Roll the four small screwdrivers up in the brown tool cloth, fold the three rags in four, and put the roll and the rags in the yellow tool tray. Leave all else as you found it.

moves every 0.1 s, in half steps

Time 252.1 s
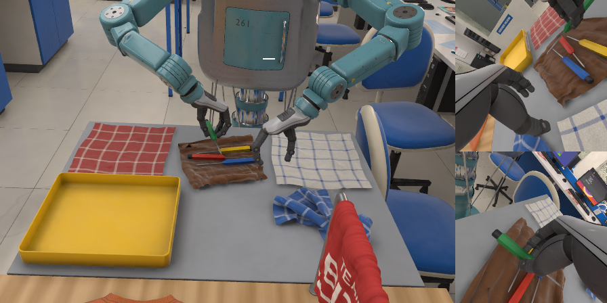C535 R494658501500600500597500526014t516532625i522561625m504561626e425600545 L533654466498599485597506524061t515491624i521415625m504415625e613583515

hold
R500500500500500500500
hold
hold
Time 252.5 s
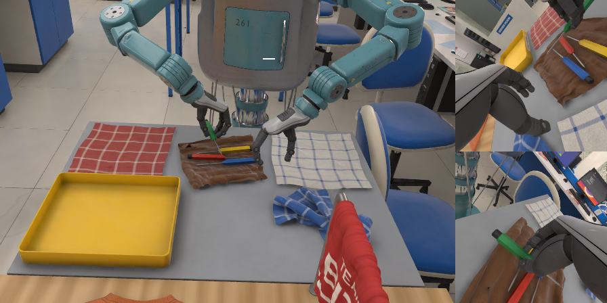C535 R494658501500600500597500526014t516532625i522561625m504561626e426600545 L533654466498599485597506524061t515491624i521415625m504415625e613583515

R498500500500484500500
R498502500500468500500
R498502498500462500500
R496500499500462500500
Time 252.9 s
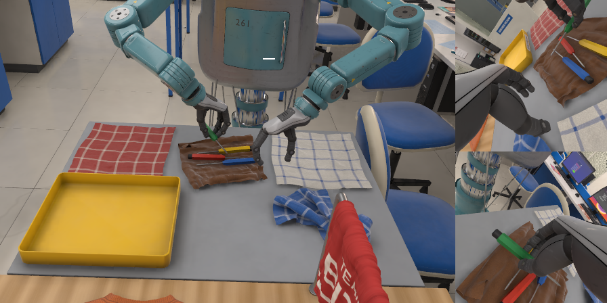C535 R493659501500600500588500547014t516532625i522561625m504561626e429600542 L533654466498599485597506524061t515491624i521415625m504415625e613583515

R496500499500462500500e530490478
R496502501500462500500
R498502500500462500500
R498502498500462502500
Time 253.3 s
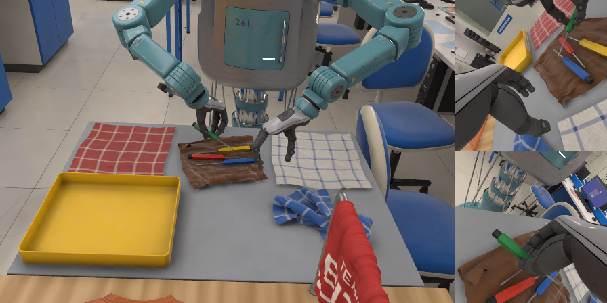C535 R492659501501600500572500570014t516532625i522561625m504561626e436599538 L533654466498599485597506524061t515491624i521415625m504415625e613583515

R496502499500462502500
R496502501500464500500
R496502501500466500500
R496502501500466500500
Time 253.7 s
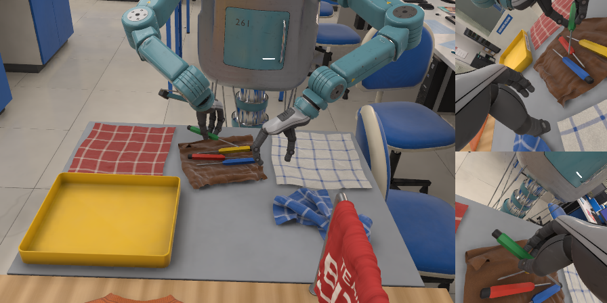C535 R491659501500600500551500586014t516532625i522561625m504561626e443598535 L533654466498599485597506524061t515491624i521415625m504415625e613583515

R498500498500466500500
R498500498498466502500
R498500500498466502500
R498502500500468500500
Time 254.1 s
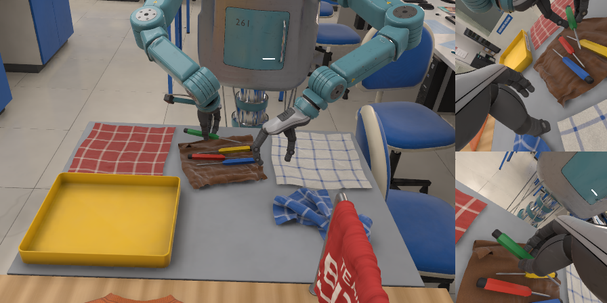C535 R491659501500600500527500596014t516532625i522561625m504561626e449597532 L533654466498599485597506524061t515491624i521415625m504415625e613583515

R498504500500470500500e520490490
R496504501500470500500
R498504498500472500500
R500506500500472500500
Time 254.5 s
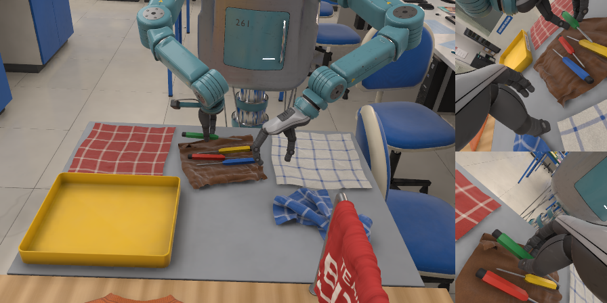C535 R490660501500600500506500600014t516532625i522561625m504561626e453595531 L533654466498599485597506524061t515491624i521415625m504415625e613583515

R500508500500474502500
R502508500500474500500
R500508500500476500500
R500508500500478500500
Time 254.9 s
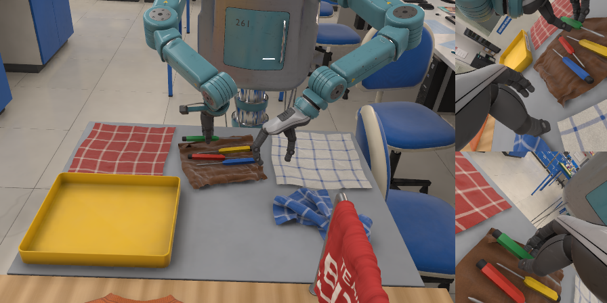C535 R490662501500600500487500599014t516532625i522561625m504561626e457596530 L533654466498599485597506524061t515491624i521415625m504415625e613583515

R500508500500480500500
R500508500500482500500
hold
R500502500500496500500
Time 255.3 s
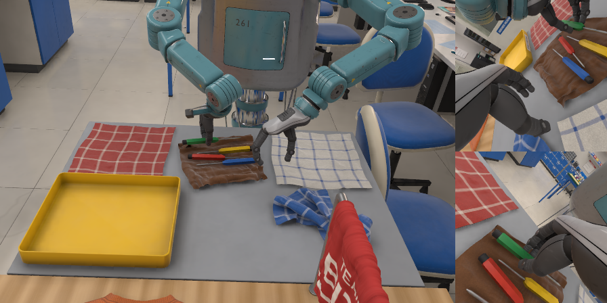C535 R490663501500600500477500597014t516532625i522561625m504561626e459596530 L533654466498599485597506524061t515491624i521415625m504415625e613583515

hold
hold
R500502500
R500506500
R500512500
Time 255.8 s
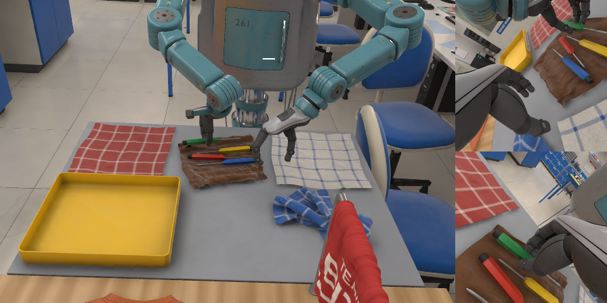C535 R490664501500600500476500597014t516532625i522561625m504561626e459596530 L533654466498599485597506524061t515491624i521415625m504415625e613583515

R500516500
R500516500
R500514500
R500514500
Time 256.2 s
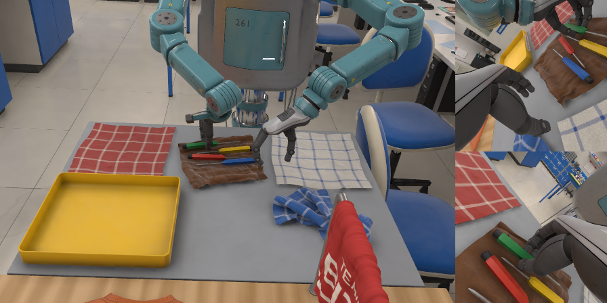C535 R490667501500600500476500597014t516532625i522561625m504561626e461598531 L533654466498599485597506524061t515491624i521415625m504415625e613583515

R500512500
R500508500
R500506500
hold
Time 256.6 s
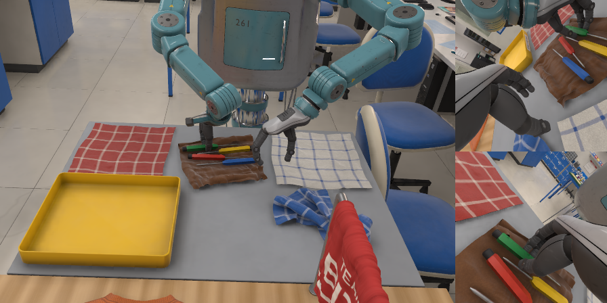C535 R490669501500600500476500597014t516532625i522561625m504561626e462599531 L533654466498599485597506524061t515491624i521415625m504415625e613583515

hold
hold
Rt500512496i499493498m501495498
Rt500505498i499498499m500500499
Rt499497499i500504500m500504499
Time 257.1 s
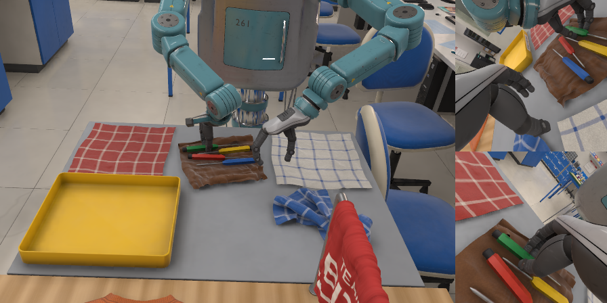C535 R490669501500600500476500597015t516532625i521561625m504562625e462599531 L533654466498599485597506524061t515491624i521415625m504415625e613583515

Rt499495500i500506500m500505500
Rt499495500i500506500m500505500
Ri500503500m500503500
Rm500501500
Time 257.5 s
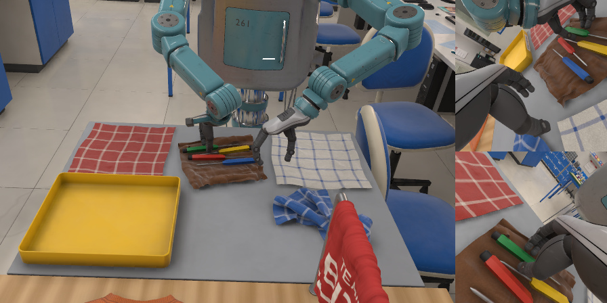C535 R490669501500600500476500597025t515527624i521567625m504567625e462599531 L533654466498599485597506524061t515491624i521415625m504415625e613583515

hold
hold
hold
R500492500
R500482500
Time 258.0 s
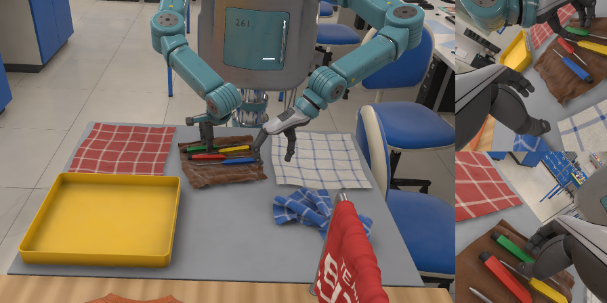C535 R490668501500600500476500597026t515527624i521567625m504567625e461599531 L533654466498599485597506524061t515491624i521415625m504415625e613583515

R500474500
R500472500
R500474498500504500500
R499476496500510500500
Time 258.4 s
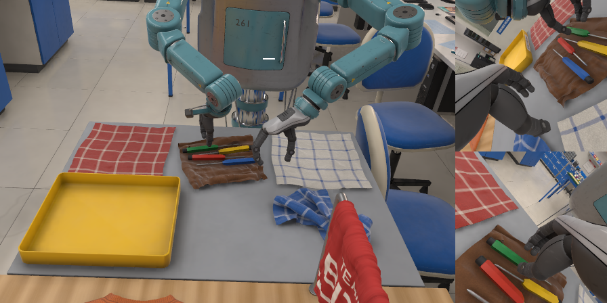C535 R490663501500600500478500598026t515526624i521567625m504567625e459596530 L533654466498599485597506524061t515491624i521415625m504415625e613583515

R498478490500522500500e495486495
R497482486500530500500e497486494
R497488484500532500500
R497494484500530500500
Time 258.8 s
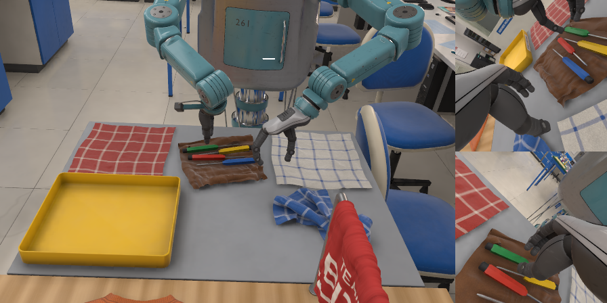C535 R490659498500600500499500600026t515526624i521567625m504567625e458594530 L533654466498599485597506524061t515491624i521415625m504415625e613583515

R498496488500524500500
R500498492500518500500
R499500496500510500500
R500500498
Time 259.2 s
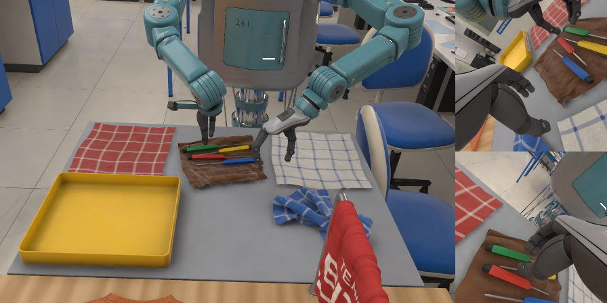C535 R489659497500600500511500599026t515526624i521567625m504567625e458594530 L533654466498599485597506524061t515491624i521415625m504415625e613583515

hold
hold
R500498498500506500500t500498500i500502500m500502500 L497502515507500497500t500496500i500504500m500503500
R499498494500512500500 L494504530515498493500t500491500i500509500m500508500
R496498491500518500500 L488506543520498490500t500488500i500512500m500512500
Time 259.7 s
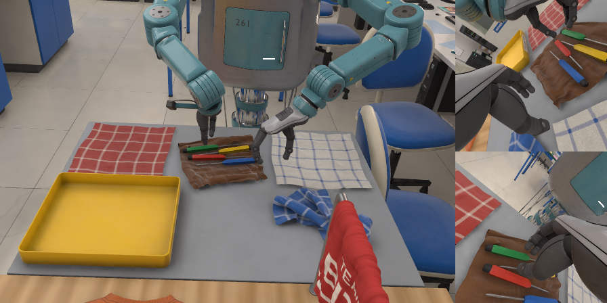C535 R489659496500600500515500599028t515525624i521569625m504569625e457594530 L533654469500600491597502525054t515487624i521419625m504418625e612582515

R498496488500524500500 L486508554524498489500t500489500i500512500m500512500
R497496486500528500500 L483512560528498488500t500499500i500501500m500500501
R497498484500532500500 L485512562530498486500t500494499i500504500m500501500
R497498484500532500500 L485512560530498486500t500498500m500504500e472494491
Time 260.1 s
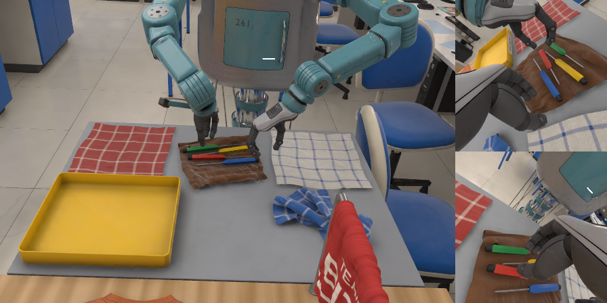C535 R489658493500600500534500594029t514525624i521569625m504569625e456594530 L530656482509599511596489525038t515479624i521427625m504425626e608582513

R497498482500532500500 L486512554526498489500t500496500
R499500482500534500500 L488514543520498490500t500497500i500502500m500502500
R501500482500534500500 L491516536517498493500t500490498i500506499m500503499
R501500482498532500500 L492514524511498496500t500499500i500501500m500501500
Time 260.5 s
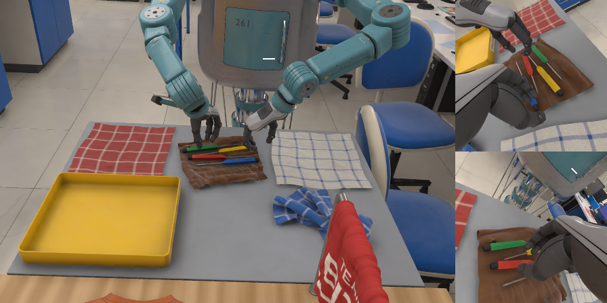C535 R489658489500600500556500583029t514525624i521569625m504569625e455595530 L527659493516595527594478524026t515473624i521433625m504431625e603582512

R501500482498532500500 L495512515t500502500i500499500
R502500479500534500500 L496512509502500500500
R502502479500534500500 L497514505
R502502479500534500500 L498514502
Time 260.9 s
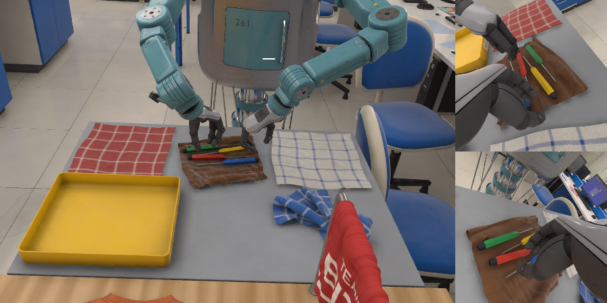C535 R489658485500600500575500566029t514525624i521569625m504569625e453595531 L526662495516594529594476524028t515475624i521432625m504431625e602584512

R502504477500534500500e491498504 L498514502
R501506475500534500500e492496502 L498512502
R501506475500534500500e490500502 L498514502
R501508475500532500500e495504505 L498514500
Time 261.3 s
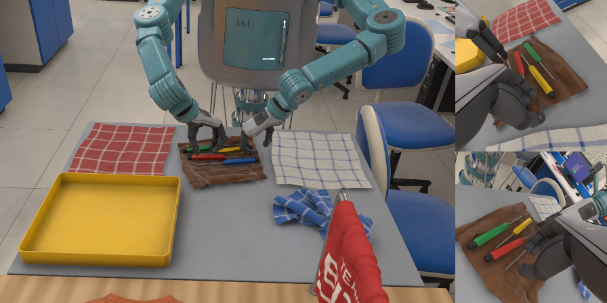C535 R489659480500600500589500545029t515525624i521569625m504569625e451595531 L526665496516594529594476524028t515475624i521432625m504431625e602586512

R504508477498528498500 L498514500
R504512481498522500500 L496512501
R503514483500518500500 L496510499
R504516487500514500500 L496508499
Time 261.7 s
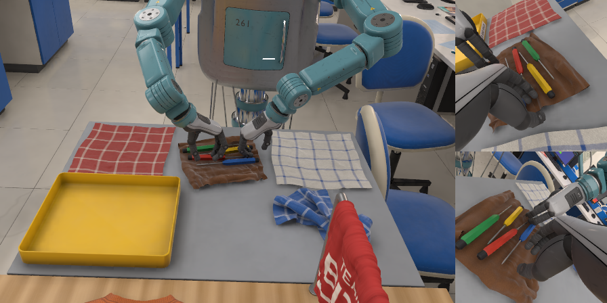C535 R490661476500600500596500529029t514525624i521569625m504569625e453596531 L525667496516594529594476524028t515475624i521432625m504431625e600587512

R502514491500510500500 L498506498
R501508496 L498502500
hold
hold
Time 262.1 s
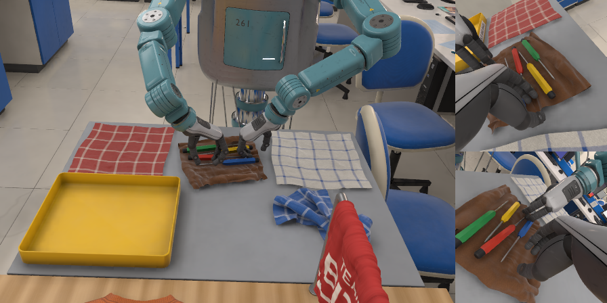C535 R490663475500600500597500524029t515525624i521569625m504569625e454597531 L525668496516594529594476524028t515475624i521432625m504431625e600588512

hold
L498500498
L496500499
L494500499
L494500499
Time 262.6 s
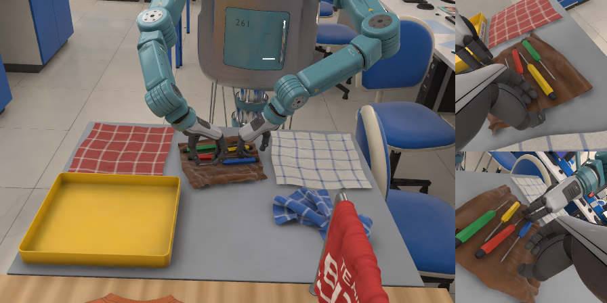C535 R490663475500600500597500524029t515525624i521569625m504569625e454597531 L524668495516594529594476524028t515475624i521432625m504431625e599588512

L492500500
L490500500
L490500500
L491502498
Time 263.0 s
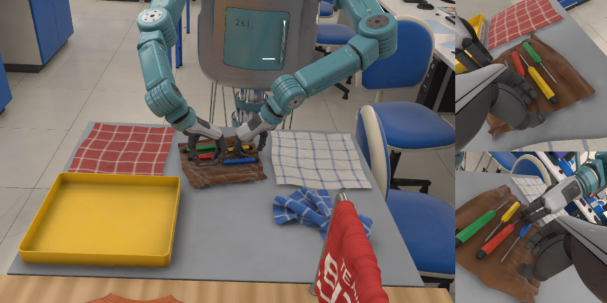C535 R490663475500600500597500524029t515525624i521569625m504569625e454597531 L522668495516594529594476524028t515475624i521432625m504431625e597588512

L493502497
L494500499
hold
L496500501
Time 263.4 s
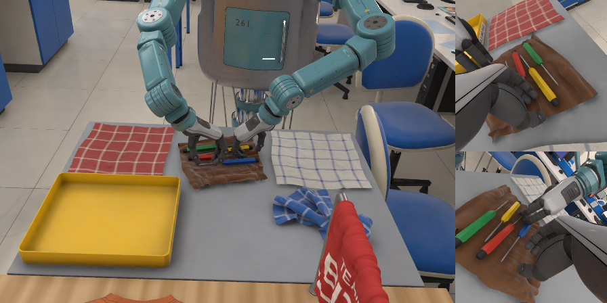C535 R490663475500600500597500524029t515525624i521569625m504569625e454597531 L521668495516594529594476524028t515475624i521432625m504431625e596589512

hold
hold
hold
hold
L506494501
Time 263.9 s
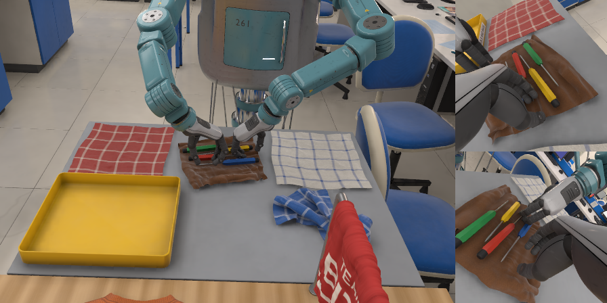C535 R490663475500600500597500524029t515525624i521569625m504569625e454597531 L521668495516594529594476524028t515475624i521432625m504431625e596589512

L511488502
L508480498
R500502498 L503474493e501478496
R500504498 L500476488e497480496
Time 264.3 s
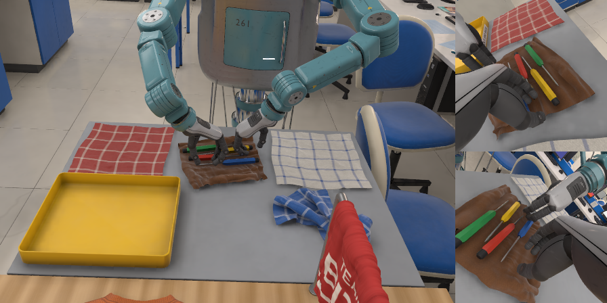C535 R490663474500600500597500524029t515525624i521569625m504569625e454597531 L522664495516594529594476524028t515475624i521432625m504431625e598586512

R500504500 L497482482496500501500e498490498
R500504500 L491490475487502507500e502498500
R498504500 L488496470478502512500e511498502
R498504500 L488500468471502518500e517500503
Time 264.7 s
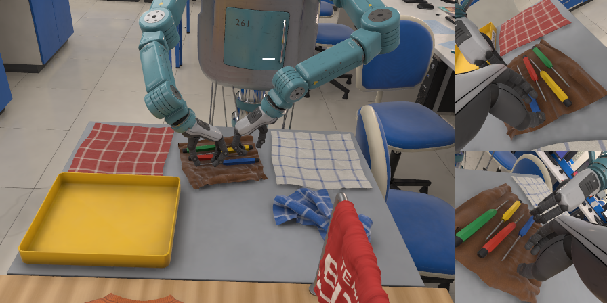C535 R490664474500600500597500524029t515525624i521569625m504569625e455597531 L520662489512597520595483525028t515475624i521432625m504431625e598584512

R500506502 L487504466469504520500e517504503
R500506502 L490506469475504517500
R498508500 L493508473482502512500
R498512500 L496512478489500506500
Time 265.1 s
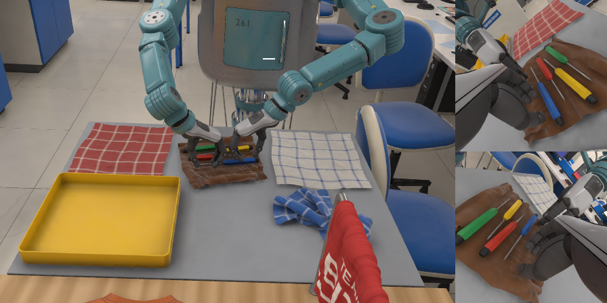C535 R490665475500600500597500524029t515525624i521569625m504569625e456598531 L518663482501600502597499525028t515475624i521432625m504431625e601586512

R498514502 L499520484
R498516502 L502522489
R498516502 L501522494
R500512502 L501518496
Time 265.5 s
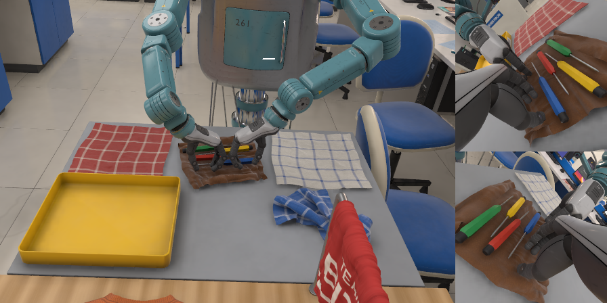C535 R490669475500600500597500524029t515525624i521569625m504569625e458599531 L518668479500600500597500525028t515475624i521432625m504431625e600589513

R502508502 L502514498
R500504500
L500502500
hold
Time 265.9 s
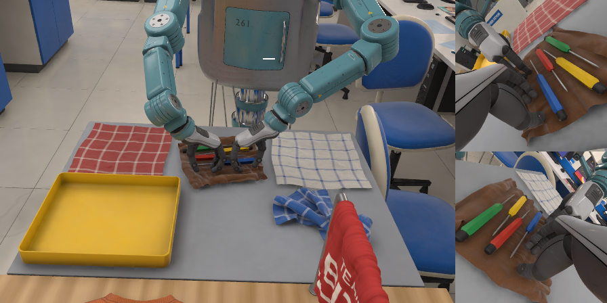C535 R490670475500600500597500524029t515525624i521569625m504569625e459600531 L518669479500600500597500525028t515475624i521432625m504431625e599591513

hold
L500492500500502500500t500507500i500493500m500493500
L500484500500504500500t500512500i500488500m500488500
L500478500500506500500t500516500i500484500m500484500
L500476500500508500500t500516500i500485500m500485500
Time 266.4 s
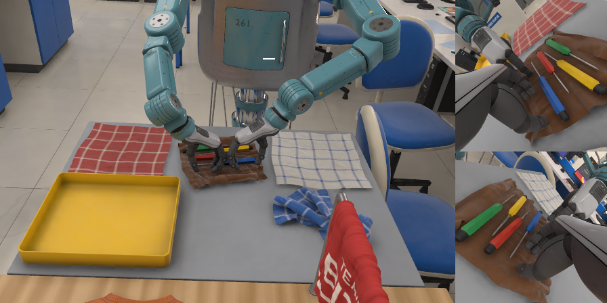C535 R490670475500600500597500524029t515525624i521569625m504569625e459600531 L518667479500600500598500522051t515486624i521420625m504420625e600590513

L500480502i500490500
L502488508
L501494518m500497500
L501496528
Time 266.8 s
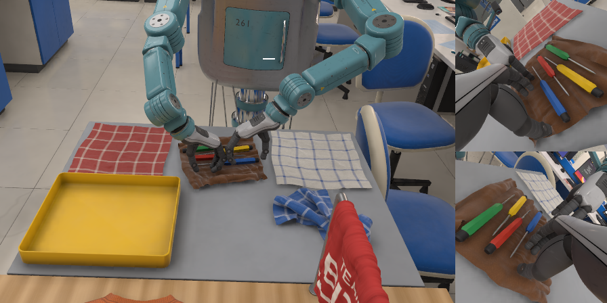C535 R489670475500600500597500524029t515525624i521569625m504569625e459600531 L518663481500600500598500520070t515496624i521410625m504411625e602588513

L503498536500502500500e510482498
L504498540
L504498542
L502500540
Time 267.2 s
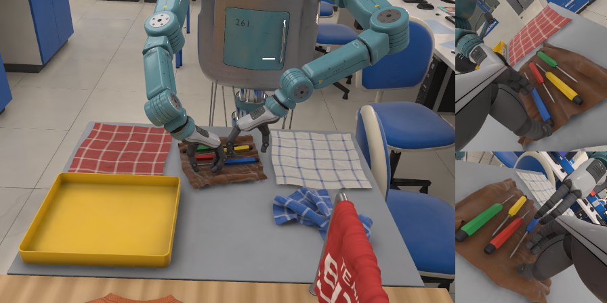C535 R490670475500600500597500524029t515525624i521569625m504569625e459599531 L519663489500600500598500519072t515497624i521410625m504409625e604584513

L502502530
L500506520
L496516513
L493524507
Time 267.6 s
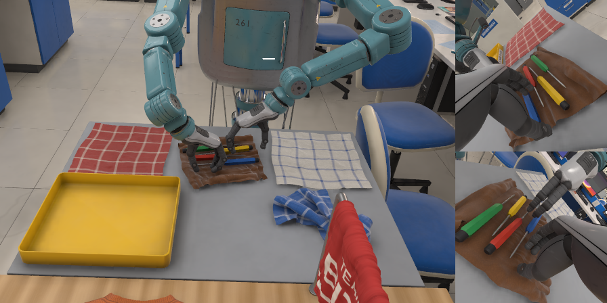C535 R490670475500600500597500524029t515525624i521569625m504569625e459599531 L519665494500600500598500519072t515497624i521410625m504409625e605585513

L494524503
L496520501
L498514500
L498510500
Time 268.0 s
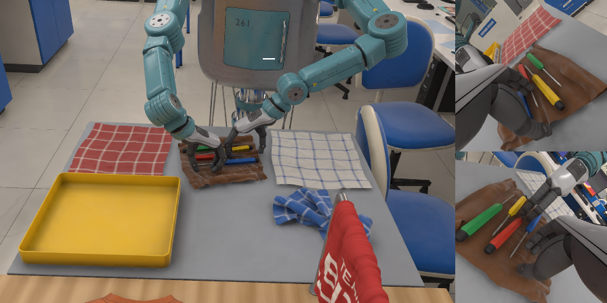C535 R490670475500600500597500524029t515525624i521569625m504569625e459599531 L518669495500600500598500519072t515497624i521410625m504409625e604588513

hold
hold
hold
hold
L498500500
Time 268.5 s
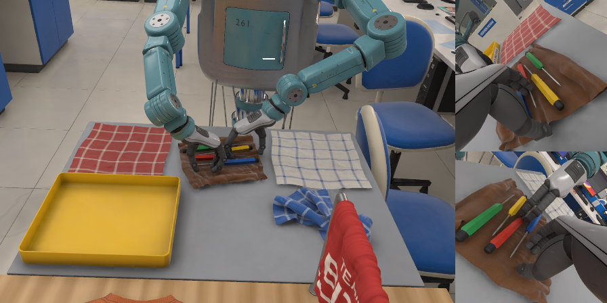C535 R490670475500600500597500524029t515525624i521569625m504569625e459599531 L517669495500600500598500519072t515497624i521410625m504409625e603588513

L496500499
L494500499
L492500500
L489500498
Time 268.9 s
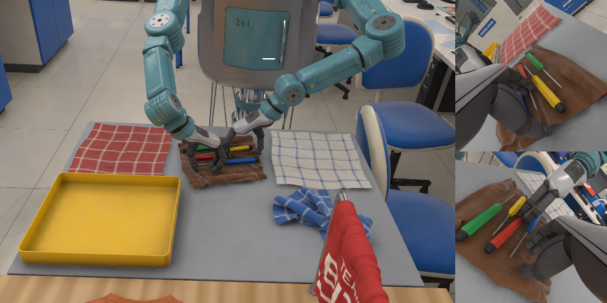C535 R490670475500600500597500524029t515525624i521569625m504569625e459599531 L516669494500600500598500519072t515497624i521410625m504409625e602588513

L489500498
L489500498
L489500498
L491500498e487494496
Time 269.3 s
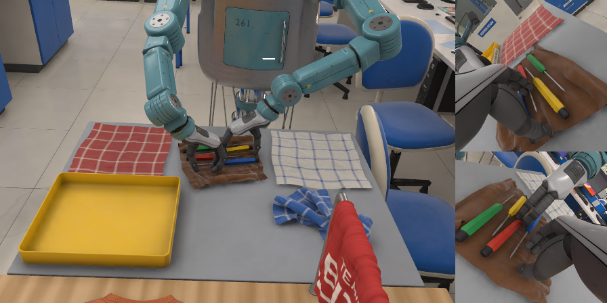C535 R490670475500600500597500524029t515525624i521569625m504569625e459599531 L514670494500600500598500519072t515497624i521410625m504409625e600589513

L494500499
L496500499
L496500499
hold
